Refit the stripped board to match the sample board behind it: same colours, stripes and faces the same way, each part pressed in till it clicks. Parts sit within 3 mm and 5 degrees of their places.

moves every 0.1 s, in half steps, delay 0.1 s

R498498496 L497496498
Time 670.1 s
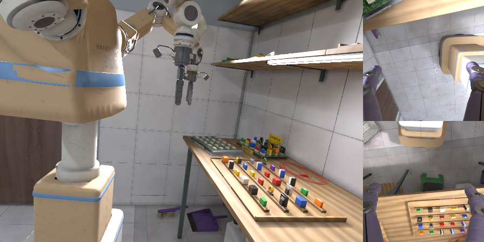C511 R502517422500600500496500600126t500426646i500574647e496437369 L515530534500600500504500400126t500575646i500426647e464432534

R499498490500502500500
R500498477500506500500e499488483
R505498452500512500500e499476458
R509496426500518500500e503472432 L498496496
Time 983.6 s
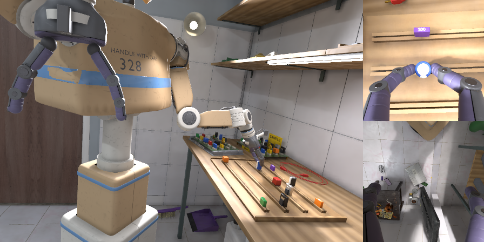C511 R463517334500600500598500518126t500426646i500574647e415441311 L604587499551586508515500401019t500518645i500482646e514543476

L498428508t500493498i500511496e542504587
L490438524500498502500t500491497i500514495e538504625
L479458546498498502500t500489496i500516494e519500642
L465476571498496502500t500488495i500518493e486502610
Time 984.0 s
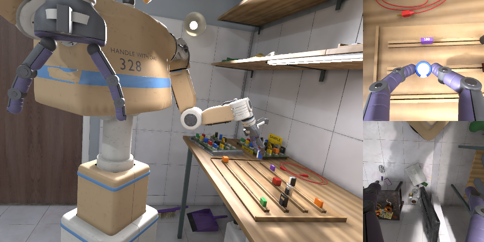C511 R463517334500600500598500518126t500426646i500574647e415441311 L603575502552585509516501401020t500519646i500482646e519544492

L456486589498494502500t500486495i500520492e459508563
L452490601498494502500t500485494i500522490e450514521
L450492603500494500500t500490496i500516494e460512499
L450492607502492500500t500489496i500518493e476508492
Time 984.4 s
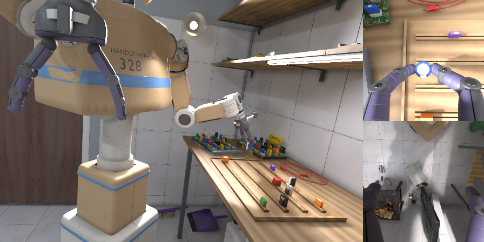C511 R463517334500600500598500518126t500426646i500574647e415441311 L594572521550586510520499402019t500518646i500482646e513545508

L450494607502492500500t500487495i500520492e492502494
L452496603500492500500t500485494i500522490e504500496
L452496605500492500500
L454498605502494502500
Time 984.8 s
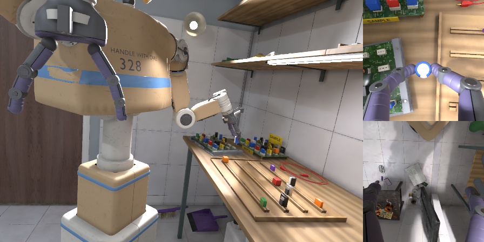C511 R463517334500600500598500518126t500426646i500574647e415441311 L584571543550585512525499403019t500518646i500482646e510546506

L452498607502492502500i500522491
L452498605502492500500
L452500603502492500500
L452500603502492502500
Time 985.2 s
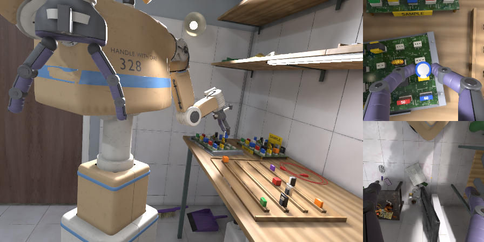C511 R463517334500600500598500518126t500426646i500574647e415441311 L574571565550585515529499404019t500518646i500482646e516544508

L452500605502492502500
L452502603502492502500
L452502603502492502500
L450502605500492502500
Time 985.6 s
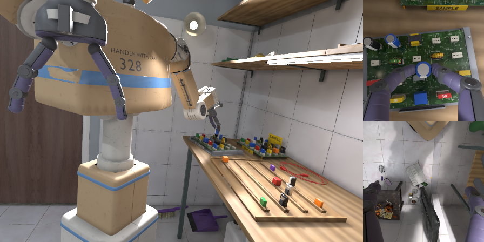C511 R464517334500600500598500518126t500426646i500574647e415441311 L564572587549586517534499406019t500518646i500482646e523539517

L452502603500492500500
L458502591502494500500
L463500573502494502500
L473498551
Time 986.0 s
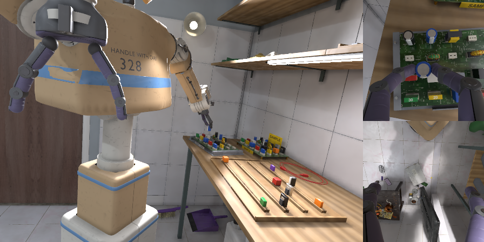C511 R464517335500600500598500518126t500426646i500574647e415441311 L555574607548585519538499408019t500518646i500482646e528529532

L485496530
L492496514
L494496506502498500500t500490496i500515494
Lt500494498i500510497
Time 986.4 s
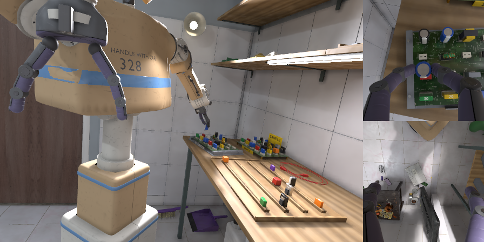C511 R464517335500600500598500518126t500426646i500574647e416441311 L552574613547586520539499408019t500518646i500482646e528525538

hold
L498496498
hold
L504498502t500490497i500514495
L514500506t500490496i500515494
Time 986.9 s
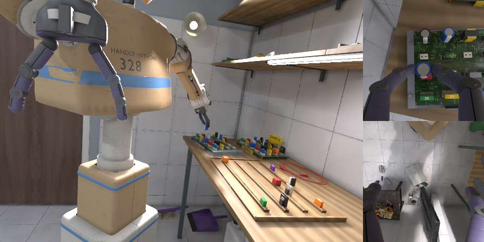C511 R464517335500600500598500518126t500426646i500574647e416441311 L552574613547586520540500408020t500519646i500482646e528525537

L524504510
L534510513t500490496
L532522513t500489496i500517494
L516536508t500486495i500520492
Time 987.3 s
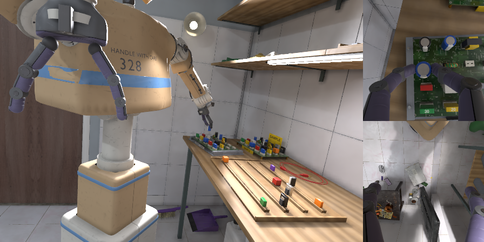C511 R464517335500600500598500518126t500426646i500574647e416441311 L559576615547586520540499408019t500518646i500482646e530522539

L504538502t500484493i500523490
L500528498t500482492i500526488
L498518498t500480491i500529486
L498516498t500486495i500521492
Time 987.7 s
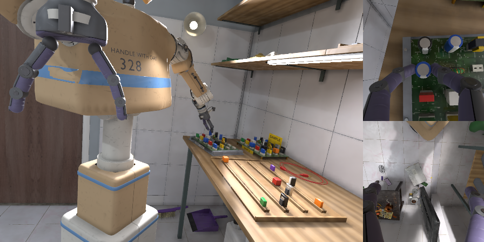C511 R464517335500600500598500518126t500426646i500574647e415441311 L560584616547586520540499408019t500518645i500482646e531520540

L496516500t500491497i500515495
L498518500t500490496i500517494
L500520500t500487495i500520492
Lt500485494i500523490
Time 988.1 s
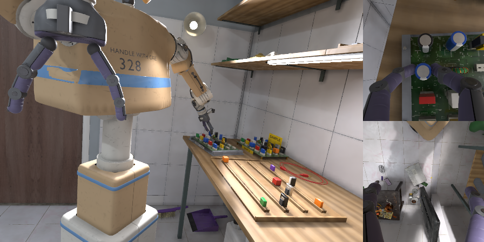C511 R463517334500600500598500518126t500426646i500574647e416441311 L560587616548586521540500408018t500517645i500483646e531520541

Lt500483493i500526488
Lt500481492i500528487
L498504498t500479491i500531485
L498498498
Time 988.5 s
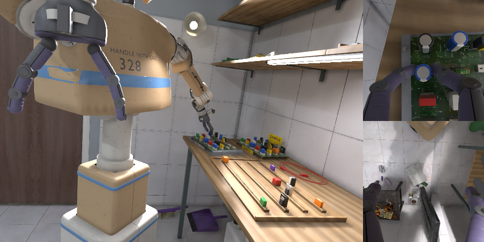C511 R463517334500600500598500518126t500426646i500574647e416441311 L560587616548585521540500408017t500517645i500483646e531520541

L498496498
L498496498
Lt500485494i500524490
Lt500492497i500515495
hold
Li500515495
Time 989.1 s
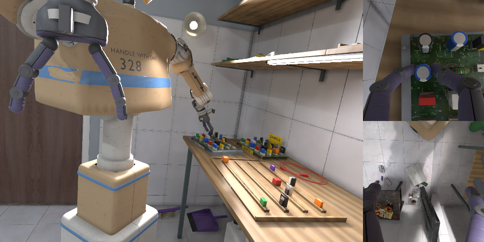C511 R464517335500600500598500518126t500426646i500574647e416441311 L560587616547586520540500408018t500517645i500483646e531520541

hold
L496496496
L496496494
hold
L498498498t500489496i500518493
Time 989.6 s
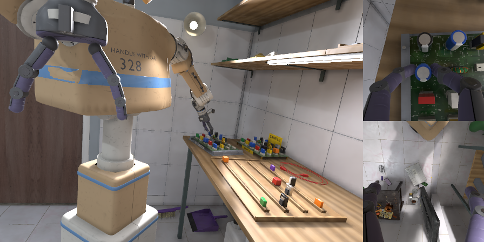C511 R464517335500600500598500518126t500426646i500574647e416441311 L560586616547586521540500408018t500517645i500482646e531520540

Lt500486495i500522491
Lt500489496i500518493
Lt500496499i500506498
Lt500502500i500499500
Lt500504500i500497500
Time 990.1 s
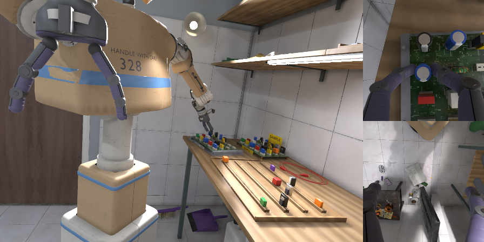C511 R464517335500600500598500518126t500426646i500574647e416441311 L560587616547586521540500408018t500517646i500482646e531520540

Lt500505500i500496500
hold
hold
hold
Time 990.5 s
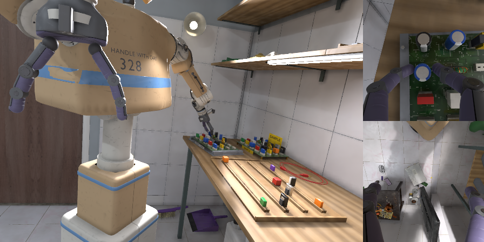C511 R464517335500600500598500518126t500426646i500574647e416441311 L560587615547586520540500408027t500522646i500478646e531520540

L498492500t500501500i500499500
L498482500
L498468498t500503500i500497500
L498450494
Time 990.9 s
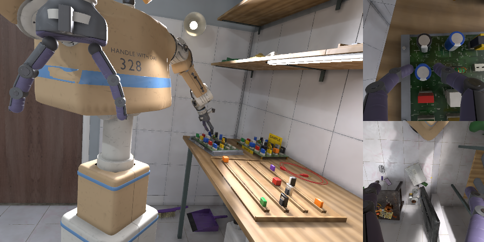C511 R464517335500600500598500518126t500426646i500574647e415441311 L560585615547586520540500408030t500523646i500477646e531520540

L502440486
L513450464500502500500
L525470441500504500500
L536486417
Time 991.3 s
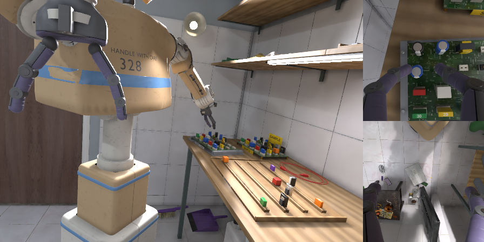C511 R464517335500600500598500518126t500426646i500574647e416441311 L562575610547586521540501408034t500526646i500475646e532523536

L544494401498506498500
L546496393498508498500
L544496395
L544498393498506500500
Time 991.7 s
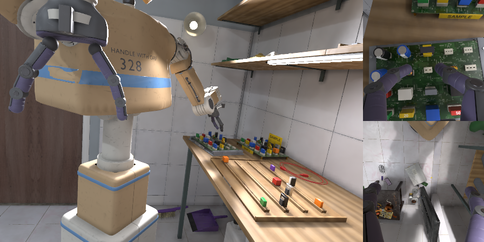C511 R464517334500600500598500518126t500426646i500574647e416441311 L572573590548586519536501407035t500526646i500474646e532532521

L544498395498506500500e479528450
L546500395498506500500e475526452
L544498397498506498500e473524453
L544500397498506498500e471522457
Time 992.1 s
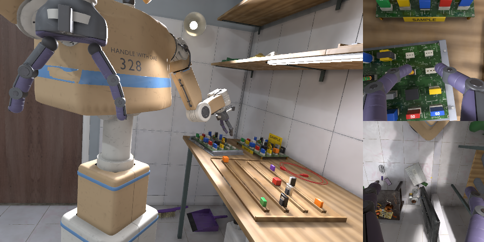C511 R464517334500600500598500518126t500426646i500574647e415441311 L582573568548586517533501406035t500526646i500474646e527539510

L544498397498506498500e473518461
L544500395500506500500
L544498395500506498500
L544500397498506498500e490506476
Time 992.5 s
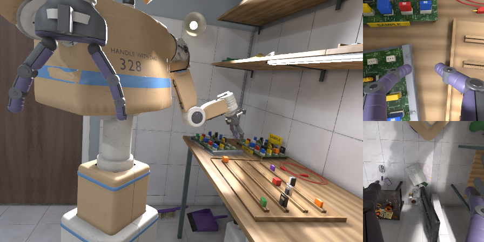C511 R463517334500600500598500518126t500426646i500574647e415441311 L591574546549586516529501404035t500526646i500474646e520543502

L546500397498506498500e494504482
L544502395498506500500e502500482
L544500397498506500500e516494476
L546500397498506498500e519492472
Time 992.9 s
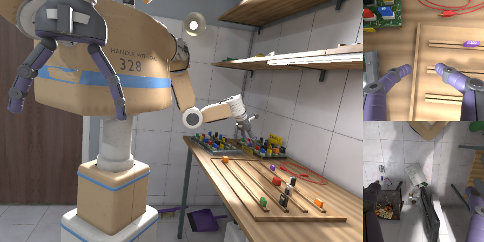C511 R463517334500600500598500518126t500426646i500574647e415441311 L601575524549586514526501403035t500526646i500474646e519544499

L544502397500506498500e523490462
L544502397500506500500e529486447
L544502397498506500500e531478435
L542504399498506498500
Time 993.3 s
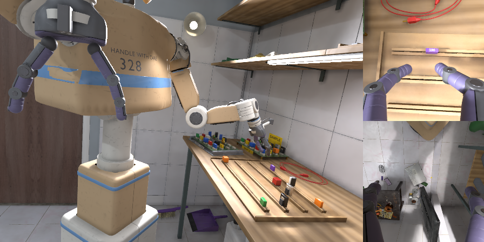C511 R463517334500600500598500518126t500426646i500574647e415441311 L611576501550586512522501403035t500526646i500474646e524541492

L544502399500506498500
L544502399500506498500
L544504401500506500500
L536504413498506500500
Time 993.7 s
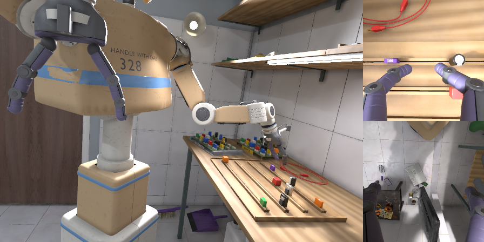C511 R463517334500600500598500518126t500426646i500574647e415441311 L621577480550586510518501402035t500526646i500474646e530535477

L529502429498504498500
L521502450
L511500470
L504500490500502500500
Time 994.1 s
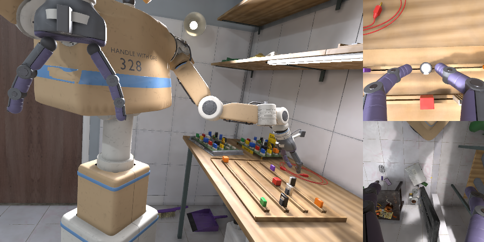C511 R463517334500600500598500518126t500426646i500574647e415441311 L627578465551586509516500401035t500526646i500474646e535528468

hold
hold
hold
hold
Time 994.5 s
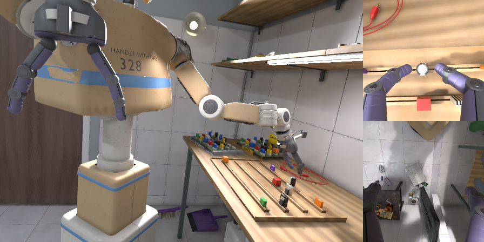C511 R463517334500600500598500518126t500426646i500574647e415441311 L628579465551586508515501401035t500526646i500474646e536527468

hold
L498498504
L500498508
hold
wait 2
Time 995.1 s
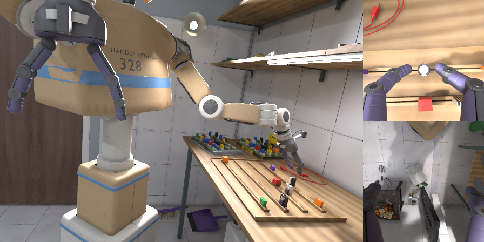C511 R463517334500600500598500518126t500426646i500574647e415441311 L628579465551586508515500401035t500526646i500474646e536527468

L498506502t500499500i500502500
L496520502t500495499i500508498
L496536502t500497499i500505499
L498544502t500492498i500512497
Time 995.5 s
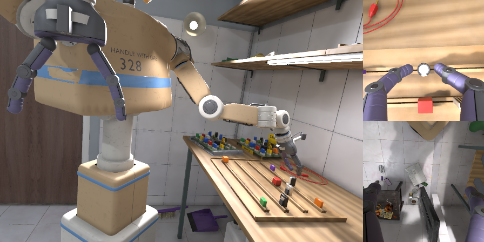C511 R463517334500600500598500518126t500426646i500574647e415441311 L628582465551586508515501401028t500523645i500478646e535528468

L498534500t500502501i500497501
L498522500
L496510500i500492502
L498502502i500496501
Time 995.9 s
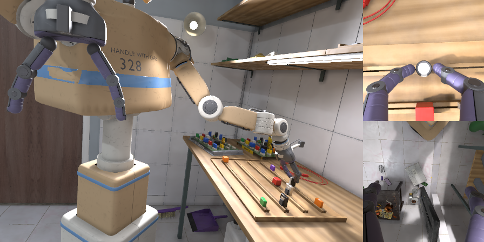C511 R463517334500600500598500518126t500426646i500574647e415441311 L628589465551586508515501401028t500523646i500478646e535528468

hold
Lt500495500i500504500
Li500505500
Lt500495500
Lt500495500i500505500
